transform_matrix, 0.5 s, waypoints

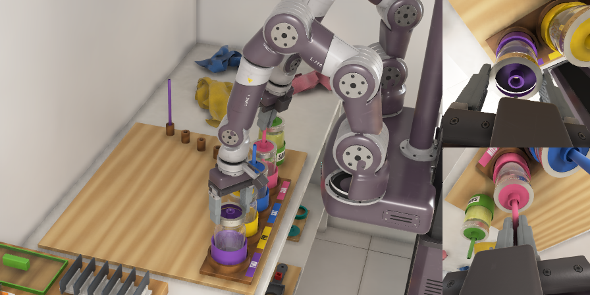R 338 -130 230, 22 -15 -96, 55 84 0, 9. L 336 192 170, 1 0 -100, -63 -77 -1, 72. Base. Camera -24 1515 1211, 24 -81 -53, -96 -29 2
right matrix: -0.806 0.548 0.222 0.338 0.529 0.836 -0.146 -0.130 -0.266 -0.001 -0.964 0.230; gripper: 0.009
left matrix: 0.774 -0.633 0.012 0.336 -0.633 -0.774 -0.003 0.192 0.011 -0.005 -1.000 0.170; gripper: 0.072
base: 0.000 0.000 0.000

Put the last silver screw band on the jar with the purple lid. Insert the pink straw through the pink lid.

right matrix: -0.805 0.546 0.231 0.338 0.528 0.838 -0.139 -0.130 -0.269 0.010 -0.963 0.194; gripper: 0.034
left matrix: 0.774 -0.633 0.010 0.336 -0.633 -0.774 -0.003 0.192 0.010 -0.004 -1.000 0.160; gripper: 0.086
